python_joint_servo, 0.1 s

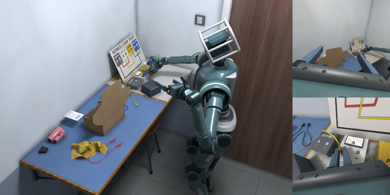R joints 11 62 -16 73 98 -28 -41, 556 -526 72, 82 15 -55, 17 -99 0, 11. L joints 13 64 53 120 -59 75 -22, 327 339 550, 68 -73 -7, -72 -65 -25, 110. Torso joints 443. Base. Camera 267 1760 1460, 10 -81 -58, -99 -12 0
right.servo_j([0.195, 1.075, -0.284, 1.266, 1.714, -0.483, -0.711])
right.gripper.move(0.011)
left.servo_j([0.234, 1.118, 0.930, 2.097, -1.027, 1.317, -0.381])
left.gripper.move(0.110)
torso.move(0.443)
base.move(0.000, 0.000, 0.000)

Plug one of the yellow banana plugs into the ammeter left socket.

right.servo_j([0.236, 1.041, -0.326, 1.202, 1.679, -0.511, -0.721])
right.gripper.move(0.000)
left.servo_j([0.235, 1.131, 0.912, 2.098, -1.030, 1.299, -0.379])
